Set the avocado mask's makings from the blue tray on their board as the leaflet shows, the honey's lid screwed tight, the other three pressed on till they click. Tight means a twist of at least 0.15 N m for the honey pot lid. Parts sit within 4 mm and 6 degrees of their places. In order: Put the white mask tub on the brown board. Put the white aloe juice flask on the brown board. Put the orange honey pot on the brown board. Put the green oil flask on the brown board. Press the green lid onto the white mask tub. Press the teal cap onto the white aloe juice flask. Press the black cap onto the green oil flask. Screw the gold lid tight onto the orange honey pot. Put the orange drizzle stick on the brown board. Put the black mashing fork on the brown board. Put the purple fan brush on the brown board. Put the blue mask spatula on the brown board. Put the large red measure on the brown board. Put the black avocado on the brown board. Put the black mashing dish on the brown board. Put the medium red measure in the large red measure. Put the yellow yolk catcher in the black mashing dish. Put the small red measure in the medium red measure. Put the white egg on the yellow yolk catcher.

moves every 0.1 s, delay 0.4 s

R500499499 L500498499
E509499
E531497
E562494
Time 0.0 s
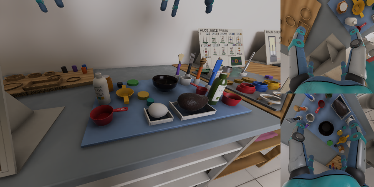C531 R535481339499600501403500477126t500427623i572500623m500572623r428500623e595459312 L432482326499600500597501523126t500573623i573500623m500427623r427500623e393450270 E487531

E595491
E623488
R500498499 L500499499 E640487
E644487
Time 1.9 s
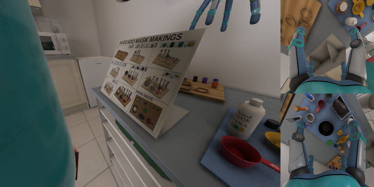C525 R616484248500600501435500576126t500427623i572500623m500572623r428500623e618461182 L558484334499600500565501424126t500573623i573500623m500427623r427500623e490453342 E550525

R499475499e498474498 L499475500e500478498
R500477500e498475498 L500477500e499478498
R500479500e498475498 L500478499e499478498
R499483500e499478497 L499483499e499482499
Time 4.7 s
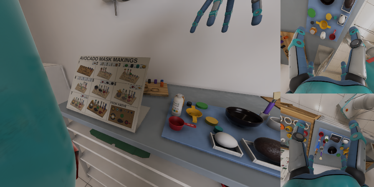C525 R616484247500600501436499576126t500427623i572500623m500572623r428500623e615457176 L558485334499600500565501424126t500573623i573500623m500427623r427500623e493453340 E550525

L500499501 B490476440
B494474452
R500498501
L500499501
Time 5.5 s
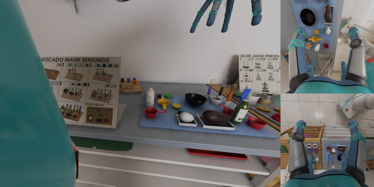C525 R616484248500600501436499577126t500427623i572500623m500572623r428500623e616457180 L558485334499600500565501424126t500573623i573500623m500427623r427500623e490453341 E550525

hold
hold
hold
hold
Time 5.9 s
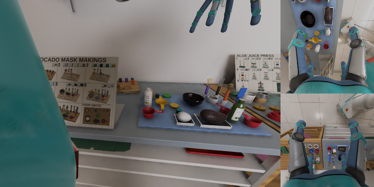C525 R616484248500600501436499577126t500427623i572500623m500572623r428500623e616457180 L558484334499600500565501424126t500573623i573500623m500427623r427500623e490453341 E550525

B498500500
B489500500
B477500500
B469501495
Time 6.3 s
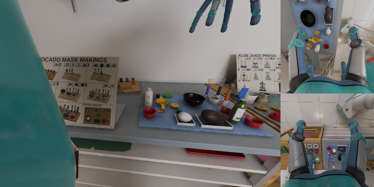C525 R616484248500600501436499577126t500427623i572500623m500572623r428500623e617457180 L558484334499600500565501424126t500573623i573500623m500427623r427500623e490453341 E550525

B472503481
B485503486
B498502486
B507503483
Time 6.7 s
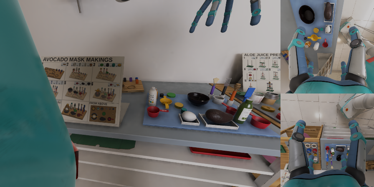C525 R616484248500600501436500577126t500427623i572500623m500572623r428500623e615457178 L558485334499600500565501424126t500573623i573500623m500427623r427500623e489453339 E550525

B514502475
R498497497 B520501466
B525499460
L502500501 B531498453
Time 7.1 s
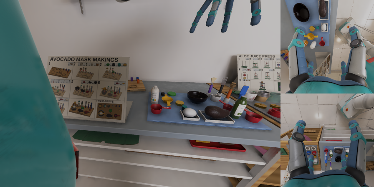C525 R616484248500600501436499577126t500427623i572500623m500572623r428500623e616457179 L558485334499600500565501424126t500573623i573500623m500427623r427500623e491453341 E550525

L502500500 B536497446
R501499499 B540495441
L501498499 B543493440
B544490443
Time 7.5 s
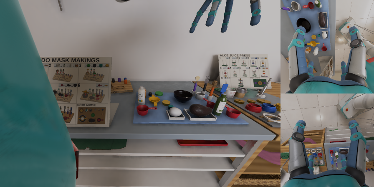C525 R616484248500600501436499577126t500427623i572500623m500572623r428500623e617457178 L558485334499600500565501424126t500573623i573500623m500427623r427500623e495453342 E550525

B545489443
B546486444
B546484444
R501499499 B543482446
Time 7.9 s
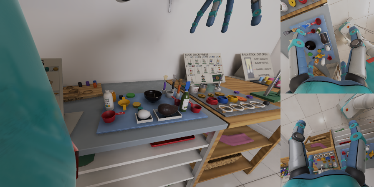C525 R616484248500600501436499577126t500427623i572500623m500572623r428500623e617457178 L558485334499600500565501424126t500573623i573500623m500427623r427500623e496453342 E550525

B541480450
B537477458
B533476465
R499498500 B528474472
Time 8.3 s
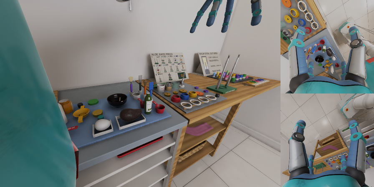C525 R616484248500600501436499577126t500427623i572500623m500572623r428500623e617457178 L558485334499600500565501424126t500573623i573500623m500427623r427500623e496453342 E550525

B522472481
B517471490
L497497498 B511469501
B505468511
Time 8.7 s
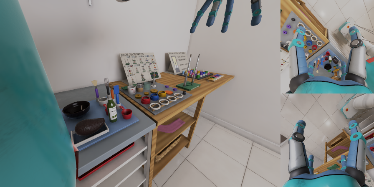C525 R616484248500600501436499577126t500427623i572500623m500572623r428500623e617457179 L558485334499600500565501424126t500573623i573500623m500427623r427500623e493453341 E550525

L497498499 B495467519
R497498501 B481468510
R496497499 B470472482
B469474475
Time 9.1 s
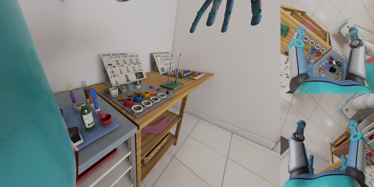C525 R616484248500600501436499577126t500427623i572500623m500572623r428500623e617457181 L558485334499600500565501424126t500573623i573500623m500427623r427500623e488453340 E550525

B477475475
hold
hold
L504499498
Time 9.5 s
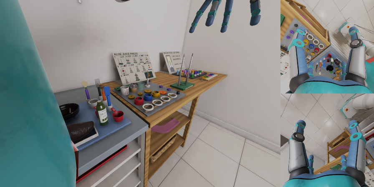C525 R616484248500600501436499577126t500427623i572500623m500572623r428500623e616457179 L558484334499600500565501424126t500573623i573500623m500427623r427500623e489453340 E550525

hold
hold
hold
hold
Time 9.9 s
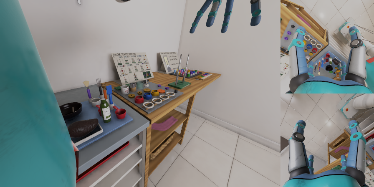C525 R616485248500600501436499577126t500427623i572500623m500572623r428500623e616457180 L558485334499600500565501424126t500573623i573500623m500427623r427500623e489453341 E550525

L499499500
hold
hold
R503499490e500496489 L489500501500498500500e488497506 B500500500
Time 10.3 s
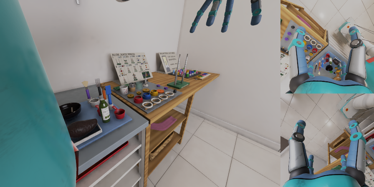C525 R616484248500600501436499577126t500427623i572500623m500572623r428500623e616457180 L558485334499600500565501424126t500573623i573500623m500427623r427500623e490453341 E550525

R506499479e500490476 L476502505500495500500e474493512
R508497465e498484461 L460503507500491500500e458488516
R511498456e495481452 L449504510500488500500e447491518
R514499450e493488449 L442506511500487500500
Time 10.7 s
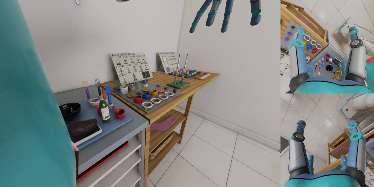C525 R616484248500600501436499577126t500427623i572500623m500572623r428500623e616457178 L558485334499600500565501424126t500573623i573500623m500427623r427500623e488453342 E550525

R514499449e491495451 L440507512500487500500
R514499450e490500456 L439507512500487500500
R513498454 L439507512500487500500
R510498463 L438506513500486500500
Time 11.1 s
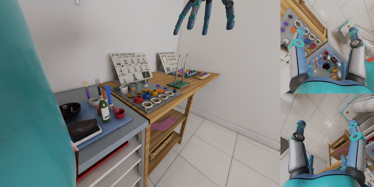C525 R621484232501600501436499577126t500427623i572500623m500572623r428500623e615450159 L540487338499600501575501434126t500573623i573500623m500427623r427500623e467450349 E550525

R507498475 L438506513499486500500
R503498488 L439507513499487500500
L440507513500487500500
L440506513500487500500
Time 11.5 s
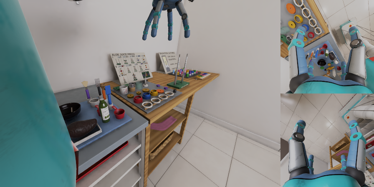C525 R627485212500600501436499577126t500427623i572500623m500572623r428500623e610450142 L514491343500600501587500450126t500573623i573500623m500427623r427500623e439450350 E550525

L439506512500486501500
L440506512500487501500
R500498499 L445505512500488500500
L456504509500490500500
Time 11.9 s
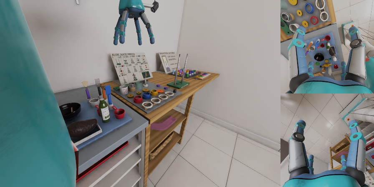C525 R628484207500600501436499577126t500427623i572500623m500572623r428500623e609450139 L488494349500600500595500469126t500573623i573500623m500427623r427500623e413449339 E550525

L469503506500493500500
L483501503
hold
hold
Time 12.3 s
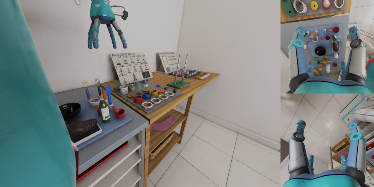C525 R628484207500600501436500577126t500427623i572500623m500572623r428500623e609450139 L463498354500600500599500487126t500573623i573500623m500427623r427500623e396445323 E550525

hold
L500498500500499500500
hold
R499497500
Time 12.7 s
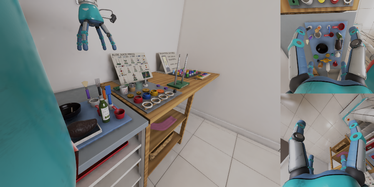C525 R628484207501600501436500577126t500427623i572500623m500572623r428500623e609450139 L457498355500600500600500492126t500573623i573500623m500427623r427500623e393444320 E550525

hold
hold
hold
L497503501500507500500t500492500i491500500m500509500r509500500
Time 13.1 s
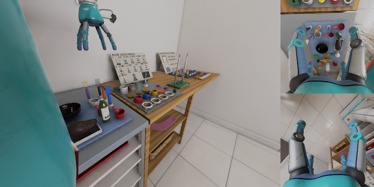C525 R628484207501600501436500577126t500427623i572500623m500572623r428500623e609450139 L457498355500600500600500492126t500573623i573500623m500427623r427500623e393444320 E550525

L493509502500514500500t500488500i488500500m500512500r512500500
L488516503500521500500t500489500i489500500m500511500r511500500
L485521504501528500500t500491499i490500499m500510499r510500499
L484523505501532500500t500494500i489500500m500511500r511500500e494503494
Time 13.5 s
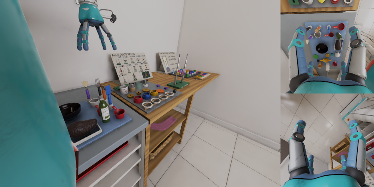C525 R628484207501600501436500577126t500427623i572500623m500572623r428500623e609450140 L457499355500600500599500489126t500571623i571500624m500429624r429500624e393444320 E550525

L484524505500534500500t500495500i489500500m500511500r511500500
L483525506500535500500t500495500i488500500m500512500r512500500
L482526506501535500500t500493500i495500500m500505500r505500500
L483525505501535500500t500492500i495500500m500505500r505500500
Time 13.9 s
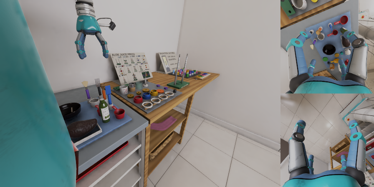C525 R628484207501600501436500577126t500427623i572500623m500572623r428500623e609450140 L451508357500600500588500452100t500557623i556500623m500444623r444500623e391444317 E550525

L483525505500535501500t500492500i496500500m500504500r504500500
L483524505500534501500t500502500
L485522505500531500500t500497500i488500499m500512499r512500499
L487518504501526500500t500496500i499500500m500501500r501500500e499504501
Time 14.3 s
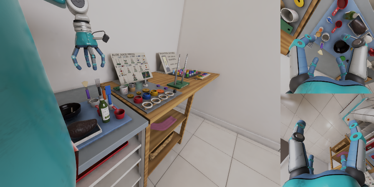C525 R628484207501600501436500577126t500427623i572500623m500572623r428500623e609450140 L444520359500600500552500415083t500550623i546500623m500454623r454500623e390444316 E550525

L490513502501519500500t500493499i493500499m500507499r507500499
L495506501500510500500t500497500i504500500m500496500r496500500
R500498499 Li504500500m500496500r496500500
hold
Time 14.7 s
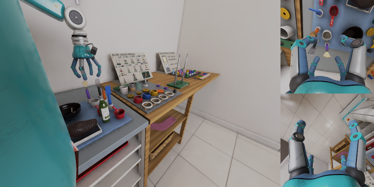C525 R628484207501600501436500577126t500427623i572500623m500572623r428500623e609450139 L437530361500600500510500400071t500545623i539500623m500461623r461500623e390445316 E550525

hold
hold
hold
L500497499
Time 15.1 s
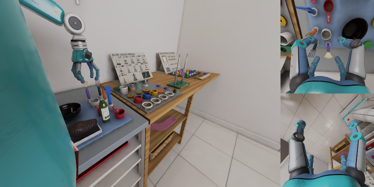C525 R628484207501600501436500577126t500427623i572500623m500572623r428500623e609450139 L436532362500600500501500400072t500543623i542500623m500458623r458500623e390445317 E550525

hold
L500497500
hold
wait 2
L499509499
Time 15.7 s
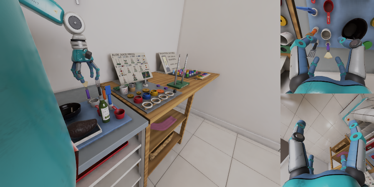C525 R628484207501600501436500577126t500427623i572500623m500572623r428500623e609450139 L436532362500600500501500400072t500543623i543500623m500457623r457500623e390445316 E550525

L499521499
L499534499
L499542500
L500546500
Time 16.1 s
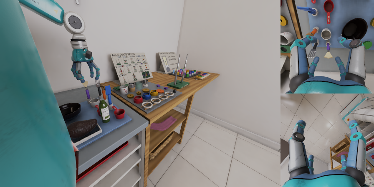C525 R628484207501600501436500577126t500427623i572500623m500572623r428500623e609450139 L436533362500600500501500400072t500543623i543500623m500457623r457500623e390445317 E550525

L500545500
L500536499
L500527499
L500518499
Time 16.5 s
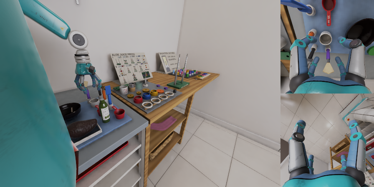C525 R628484207501600501436500577126t500427623i572500623m500572623r428500623e609450139 L436550362500600500501500400072t500542623i543500623m500457623r457500623e396448326 E550525

L499511500
L500504500
hold
hold
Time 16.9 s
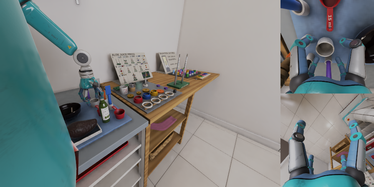C525 R628484207501600501436500577126t500427623i572500623m500572623r428500623e609450139 L436564361500600500501500400072t500542623i543500623m500457623r457500623e401453333 E550525

hold
L499499500t500496500i496500500m500504500r504500500
Lt500488500i488500500m500512500r512500500
Lt500488500m500512500r512500500
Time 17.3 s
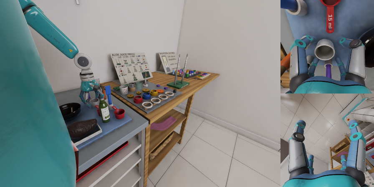C525 R628484207501600501436500577126t500427623i572500623m500572623r428500623e609450139 L436565361500600500501500400072t500542623i543500623m500457623r457500623e402454334 E550525

Lt500487500i488500500m500512500r512500500
Lt500494500i489500500m500511500r511500500
Lt500494500i495500500m500502500r505500500
Lt500496499i497500499m500503499r502500499
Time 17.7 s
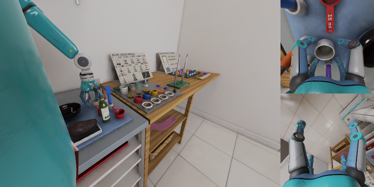C525 R628484207501600501436500577126t500427623i572500623m500572623r428500623e609450139 L436565362500600500501500400055t500533623i535500623m500465623r465500623e402454334 E550525

Lt500492497i490500497m500510497r509500497
L500496500t500488495i484500494m500517494r515500494
L500486500t500487495i482500493m500519493r517500494
L500472500
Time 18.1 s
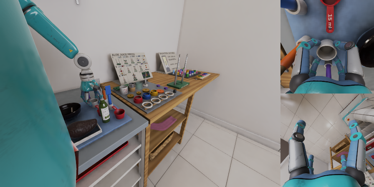C525 R628484207501600501436500577126t500427623i572500623m500572623r428500623e609450139 L436565362500600500501500400046t500528624i530500624m500469624r471500624e402454334 E550525

L499456499
L499443500500499500500r516500494e479483470
L498437500499492500500e477487467
L495439501499483500500
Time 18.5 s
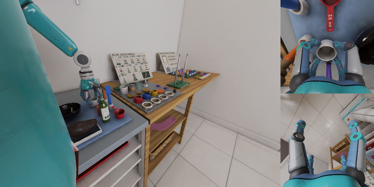C525 R628484207501600501436500577126t500427623i572500623m500572623r428500623e609450139 L436560362500600500501500400044t500527623i529500623m500470623r472500623e399452331 E550525

L486454504500473500500
L476471508500467500500
L462485514499464500500
L453495517499464500500
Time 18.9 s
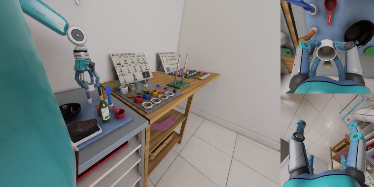C525 R628484207501600501436500577126t500427623i572500623m500572623r428500623e609450139 L435535362500600500513500401044t500527623i529500623m500470623r472500623e391446318 E550525

L457505515500465500500e497501495
L465512512501465500500
L469519512500464500500
L467526512500463500500
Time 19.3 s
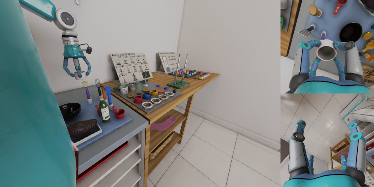C525 R628484207501600501436500577126t500427623i572500623m500572623r428500623e609450139 L420528367500600499561499420044t500527623i529500623m500470623r472500623e388443311 E550525

L463531513500466500500
L461533514500469500500
L468526512500475500500
L478517508501481501500
